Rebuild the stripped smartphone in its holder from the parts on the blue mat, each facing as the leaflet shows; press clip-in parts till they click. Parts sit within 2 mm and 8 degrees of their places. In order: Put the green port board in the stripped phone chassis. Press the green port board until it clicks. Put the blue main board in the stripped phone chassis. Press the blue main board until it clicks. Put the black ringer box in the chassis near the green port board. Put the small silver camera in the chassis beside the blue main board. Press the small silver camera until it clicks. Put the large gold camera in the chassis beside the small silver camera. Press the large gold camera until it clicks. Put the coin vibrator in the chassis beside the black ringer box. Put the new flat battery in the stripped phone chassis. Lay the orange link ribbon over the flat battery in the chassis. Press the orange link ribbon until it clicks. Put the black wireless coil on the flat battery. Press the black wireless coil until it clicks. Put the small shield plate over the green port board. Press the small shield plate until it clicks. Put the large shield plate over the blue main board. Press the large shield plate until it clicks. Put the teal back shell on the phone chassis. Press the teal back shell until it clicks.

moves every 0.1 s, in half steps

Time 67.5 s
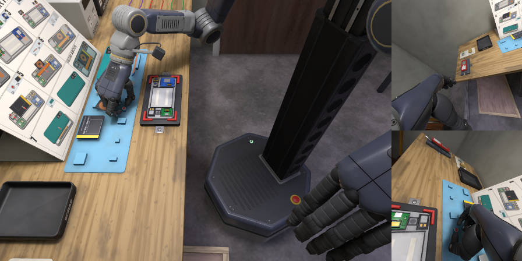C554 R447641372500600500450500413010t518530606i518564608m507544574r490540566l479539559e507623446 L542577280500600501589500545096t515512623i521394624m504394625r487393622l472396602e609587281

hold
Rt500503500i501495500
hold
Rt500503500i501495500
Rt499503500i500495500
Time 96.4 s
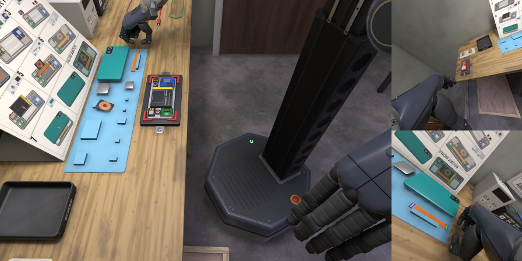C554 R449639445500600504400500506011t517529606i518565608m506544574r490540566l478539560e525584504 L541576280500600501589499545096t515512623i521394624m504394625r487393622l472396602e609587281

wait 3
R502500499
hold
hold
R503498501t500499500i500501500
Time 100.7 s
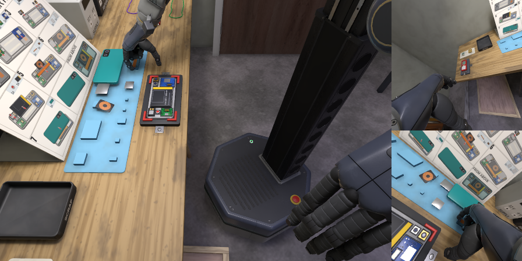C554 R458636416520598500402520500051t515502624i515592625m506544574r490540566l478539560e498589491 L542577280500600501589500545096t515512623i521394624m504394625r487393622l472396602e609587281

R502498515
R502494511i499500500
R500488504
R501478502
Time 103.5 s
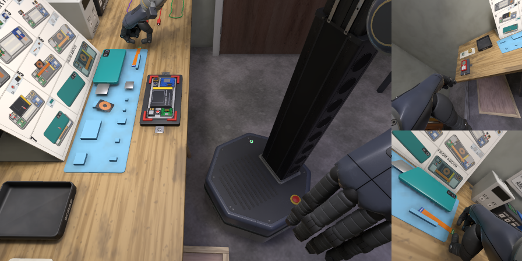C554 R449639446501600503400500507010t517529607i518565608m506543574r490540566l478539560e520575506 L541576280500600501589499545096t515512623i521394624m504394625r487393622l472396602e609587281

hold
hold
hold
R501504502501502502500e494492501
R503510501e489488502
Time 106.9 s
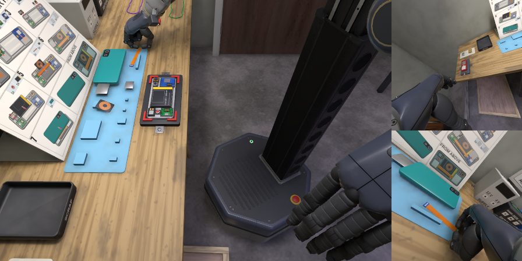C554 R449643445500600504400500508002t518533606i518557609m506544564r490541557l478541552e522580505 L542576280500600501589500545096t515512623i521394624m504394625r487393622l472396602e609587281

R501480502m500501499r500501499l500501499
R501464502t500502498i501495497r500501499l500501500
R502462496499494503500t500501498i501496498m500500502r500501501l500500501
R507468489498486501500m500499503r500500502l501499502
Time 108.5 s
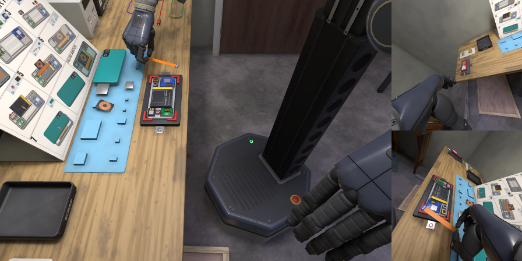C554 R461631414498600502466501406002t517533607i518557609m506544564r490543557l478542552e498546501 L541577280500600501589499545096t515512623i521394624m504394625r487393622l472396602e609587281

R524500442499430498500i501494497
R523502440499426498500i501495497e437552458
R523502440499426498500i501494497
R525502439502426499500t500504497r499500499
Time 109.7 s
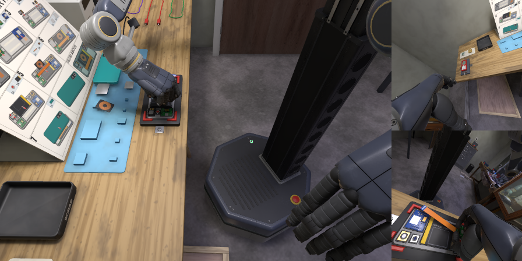C554 R477634373500600502598500482003t517533607i518557609m506545563r489543556l478542551e461565446 L542577280500600501589499545096t515512623i521394624m504394625r487393622l472396602e609587281

R512510477501466502500t500502498i501495497m500500501e496506440
R507508489500482500500r500500501l501499501e499504466
R502504496t500501499i501496498m500499502r500499502l501499502
Rm500499503r500499503
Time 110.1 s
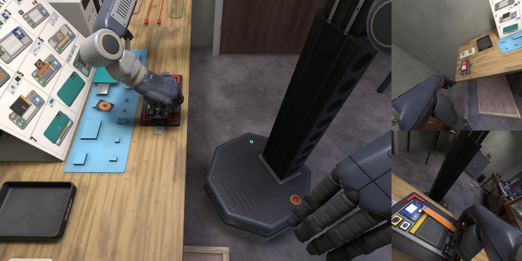C554 R479636369499600503600501498003t517533607i518557609m506545563r490543557l478541551e460566437 L542577280500600501589500545096t515512623i521394624m504394625r487393622l472396602e610587281

Rm500499503l500499502
R502500503m500500503
hold
hold
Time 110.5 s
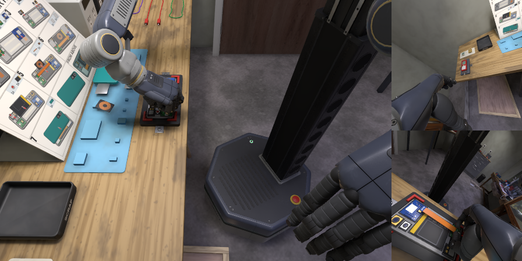C554 R478636369499600503600501498002t517533607i519557609m506544567r490542559l478540554e460566437 L542577280500600501589500545096t515512623i521394624m504394625r487393622l472396602e609587281

hold
hold
hold
R499500503
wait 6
R502500503498498501500
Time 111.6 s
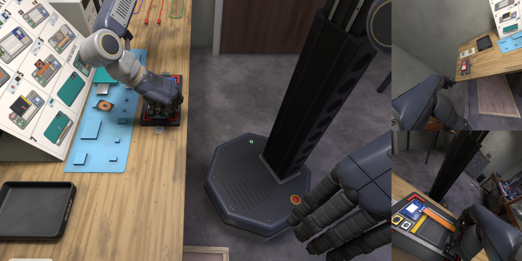C554 R478636369499600503600501498002t517533607i519557609m506544568r490542559l478540554e460566438 L542577280500600501589500545096t515512623i521394624m504394625r487393622l472396602e609587281

R505502504496498500500
R506506506495498499500
R506508506493498500500
R505508504496498500500
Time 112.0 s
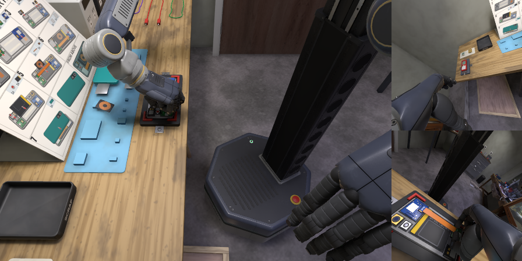C554 R479638370500600499600500500002t517533607i519557609m506544568r490542559l478540554e460567440 L542577280500600501589500545096t515512623i521394624m504394625r487393622l472396602e609587281

R502506503
hold
hold
hold
hold
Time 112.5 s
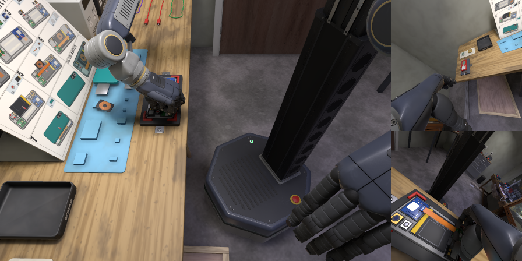C554 R479639370500600498600500500002t517533607i519557609m506544568r490542559l478540554e461568440 L542577280500600501589500545096t515512623i521394624m504394625r487393622l472396602e609587281

R501498502498502501500
hold
R499500503500502500500
hold
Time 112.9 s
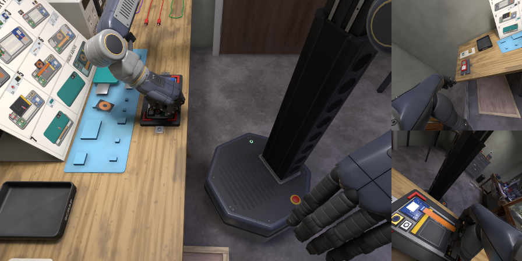C554 R479639370499600498600501499002t517533607i519557609m506544568r490542559l478540554e461568440 L542577280500600501589500545096t515512623i521394624m504394625r487393622l472396602e609587281

R501500502
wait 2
Rt500501499i500498499
Rt499500500i500499500
Rt500498500i500502500
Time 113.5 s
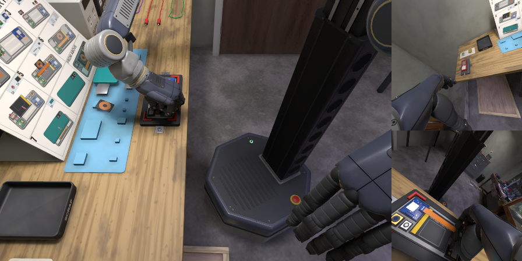C554 R479639370499600498600501499003t517533607i519557609m506544568r490542559l478540554e461568440 L542577280500600501589500545096t515512623i521394624m504394625r487393622l472396602e609587281

Rt500497500i500503500
Rt500495500i499507499m500500501r500500501l500500501
Rt500499500m500499503r500500502l500500502
Rt501500500m500499505
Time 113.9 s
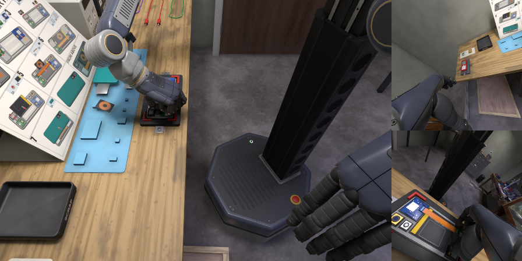C554 R479639370499600498600500499009t517530607i518563608m506544570r490542561l478540555e461568440 L542577280500600501589500545096t515512623i521394624m504394625r487393622l472396602e609587281

Rt501502500i500501500r500500502
R501496502m500500503r500500502l501500502
R501488502r500500502
R498484513499500503500i500499500r500500502
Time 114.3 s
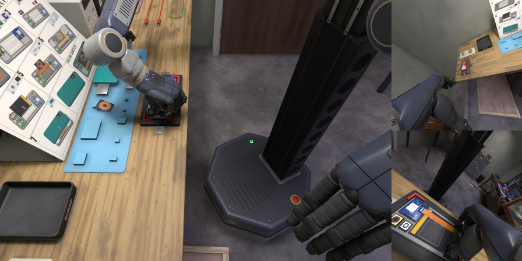C554 R479637370499600498600501499008t518531607i518564608m506543573r490542563l478540557e461568440 L542577280500600501589499545096t515512623i521394624m504394625r487393622l472396602e609587281

R488488532501500509500m500500501r500500502l500500502e499480526
R482494545504500514500e499474535
R480500553503500517500r500499501e502478540
R484504544503500512500r500499501l501499501e504486535
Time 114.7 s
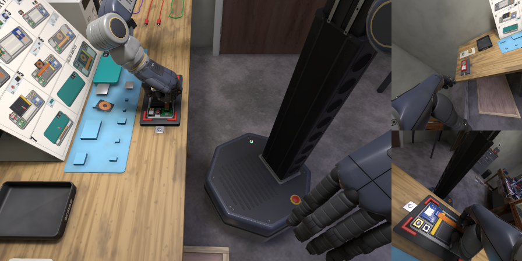C554 R475636380489599500599511499007t518531607i518563608m506543574r490541565l478540559e461563448 L542576280500600501589500545096t515512623i521394624m504394625r487393622l472396602e609587281

R491502521
R499502505
hold
hold
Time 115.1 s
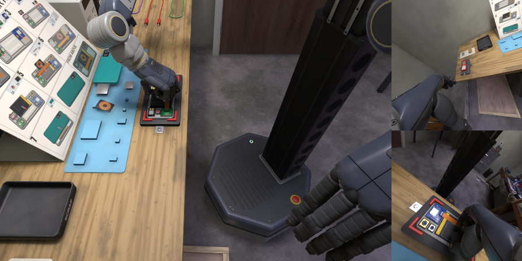C554 R474637381488599500599512499007t518531607i518563608m506543574r490541566l479539560e461562450 L542577280500600501589499545096t515512623i521394624m504394625r487393622l472396602e609587281

hold
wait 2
R503504501
R503510501498502501500
R503516501
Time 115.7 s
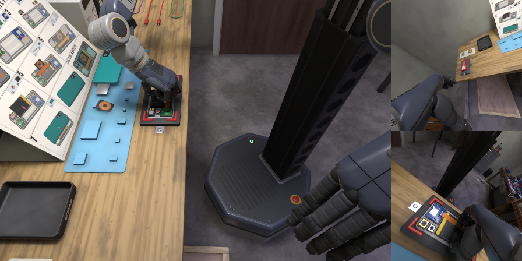C554 R474638381488599500599512499007t518531607i518563608m506543574r490541566l479539560e461563450 L542577280500600501589500545096t515512623i521394624m504394625r487393622l472396602e609587281

R504520502
R499524503501500502500
R498526504i499504504
R494524506i498506506
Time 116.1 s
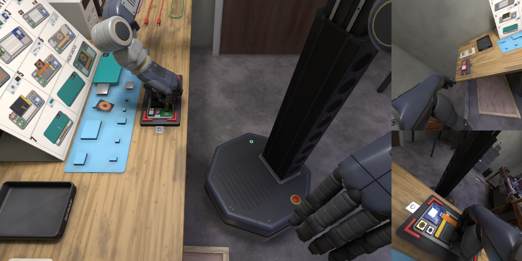C554 R476640381488599500599512498004t518531606i519558602m506543574r490541566l479539560e461565450 L542576280500600501589500545096t515512623i521394624m504394625r487393622l472396602e609587281

Ri498508508
R491522505i497509509
Ri497511510
Ri497512511
R494526506t500499500i497513511
R496530505i496514512
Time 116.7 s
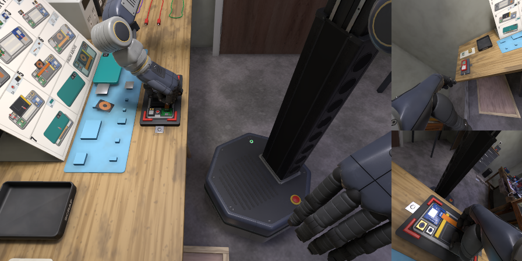C554 R476640381489599500599511498005t518531606i519558602m506543574r490541566l479539560e461565449 L542577280500600501589500545096t515512623i521394624m504394625r487393622l472396602e609587281

Ri496516512
R494532506t500499501
Ri496518513
Ri496519513
Ri496520513
Ri495521512
R494528506t500497501i495524512
R491508505i495525512e499492503
R493488504i495525511e499482505
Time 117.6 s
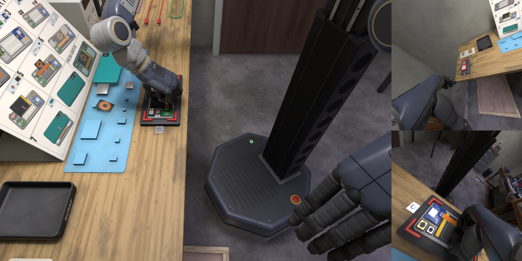C554 R475639381488599501599512498009t518529607i518562606m506543574r490541566l479539560e461564449 L542577280500600501589500545096t515512623i521394624m504394625r487393622l472396602e609587281

R499480503i496522508e500486507
R505478501t500501500e499488503
R509484495500498500500t500501499i499503500e498492492
R509490483500500496500i502486496e497502483
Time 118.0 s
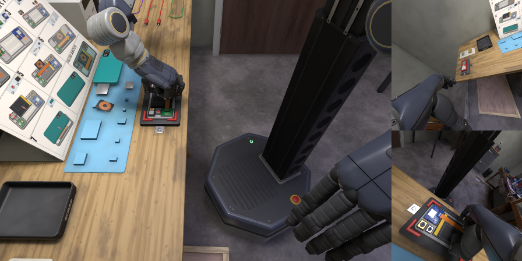C554 R475634380488599500599512499020t518528607i514583614m506543574r490541566l479539560e461561450 L542576280500600501589500545096t515512623i521394624m504394625r487393622l472396602e609587281

R513496462498500489500i503483495e496514465
R518500451498498485500i502487496e496522449
R515502459499498487500t500500499e497516455
R511500475499500491500i500498499
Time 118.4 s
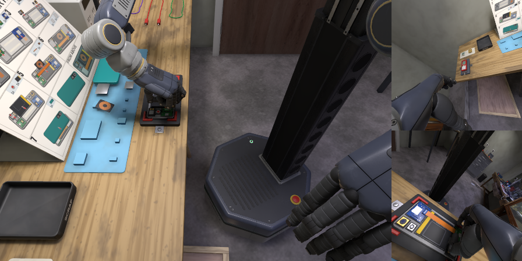C554 R478634371498600500600502499011t518529606i517566609m506543574r490541566l479539560e460565441 L541577280500600501589499545096t515512623i521394624m504394625r487393622l472396602e609587281

R507500489
Rt500500501
hold
hold
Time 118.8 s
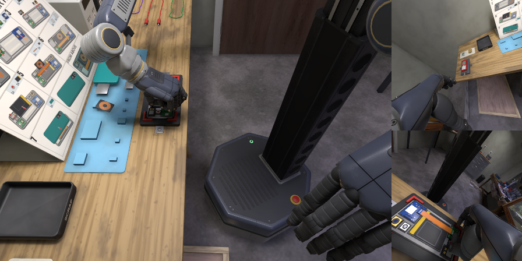C554 R479634369499600500600501499010t518529606i517565608m506543574r490541566l479539560e460565439 L542576280500600501589500545096t515512623i521394624m504394625r487393622l472396602e609587281

R499506503
R499510503
R501512502502498499500
R502512503
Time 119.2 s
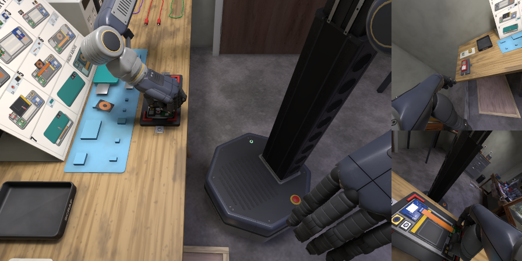C554 R479636369500600500600500500010t518529606i517565608m506543574r490541566l479539560e460566439 L542576280500600501589500545096t515512623i521394624m504394625r487393622l472396602e609587281

R502514503
R501512502
R501510502
R499508503
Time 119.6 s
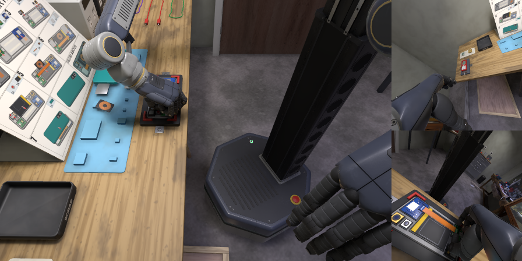C554 R479638370500600501600500500010t518529606i517565608m506543574r490541566l479539560e460568438 L542576280500600501589500545096t515512623i521394624m504394625r487393622l472396602e609587281

hold
hold
R501500502t500504500i501496500
Rt500505500i501495500
Ri500501500
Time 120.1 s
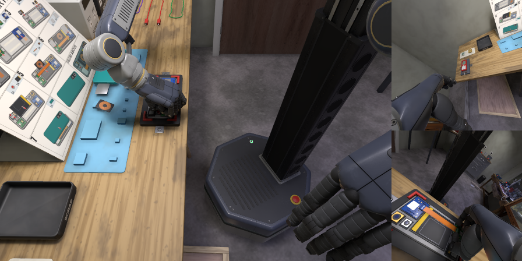C554 R479639370500600501600500500006t518532607i518562608m506543574r490541566l479539560e461568438 L542577280500600501589500545096t515512623i521394624m504394625r487393622l472396602e609587281

Ri499502500
hold
Rt500501500
Rt500502500
hold
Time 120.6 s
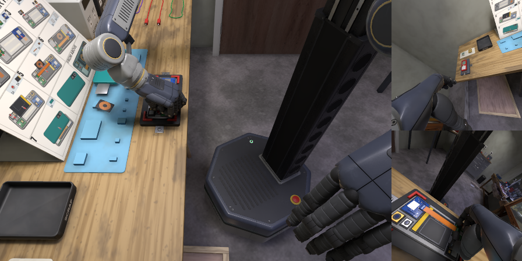C554 R479639370500600501600500500004t518535606i518564608m506543574r490541566l479539560e461568438 L542577280500600501589500545096t515512623i521394624m504394625r487393622l472396602e609587281

Rt500502500
hold
hold
Rt500501500
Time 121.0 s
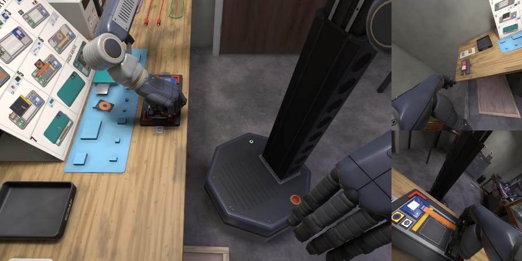C554 R479639370500600500600500500002t518536606i518564608m506543574r490541566l479539560e461568438 L542577280500600501589500545096t515512623i521394624m504394625r487393622l472396602e609587281

Rt500498499i500499499
Rt500500499i500496499m500500498r500500498l500500498
Rm500500497r500500497
Rt500501499i500497499m500500497l501500497
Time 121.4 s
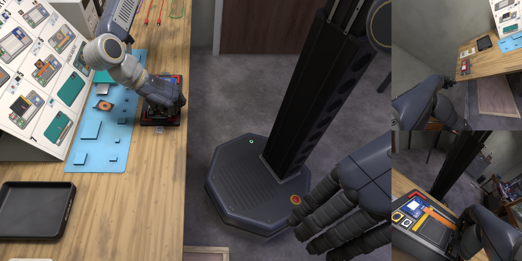C554 R479639370500600501600500500001t518536605i518561607m507543572r490541563l479539558e461568438 L542577280500600501589500545096t515512623i521394624m504394625r487393622l472396602e609587281

Rt500500501i500498501m500500502r500500502l500500502
Rt500497501i500501501l500500502
Rt500500499i500499500m500500502r500500502l500500501
Rt501503498i501496498m500500497r500500497l501500497
